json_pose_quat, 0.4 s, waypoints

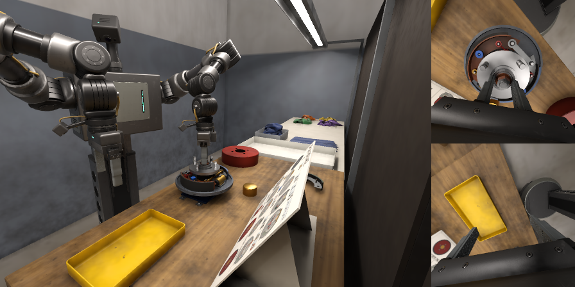R 477 -206 190, 0 0 -100, -100 0 0, 110. L 475 149 141, 0 0 -100, -68 74 0, 36. Base. Camera 1037 -368 425, -67 69 -27, 71 70 2
{"right": {"position": [0.477, -0.206, 0.190], "rotation": [0.001, -0.708, 0.706, 0.001], "gripper": 0.110}, "left": {"position": [0.475, 0.149, 0.141], "rotation": [0.001, -0.363, 0.932, 0.001], "gripper": 0.036}, "base": [0.000, 0.000, 0.000]}

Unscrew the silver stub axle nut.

{"left": {"position": [0.475, 0.150, 0.142], "rotation": [0.001, -0.367, 0.930, 0.001], "gripper": 0.000}}
